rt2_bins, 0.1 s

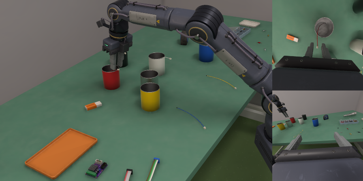R 381 -79 153, 53 83 -15, 84 -55 -7, 110. L 340 722 125, 13 13 -98, 69 -73 0, 26. Camera -821 680 679, 86 -2 -50, -5 -100 -5

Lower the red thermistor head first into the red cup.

0 128 128 128 128 128 128 0 128 128 128 128 128 128 195
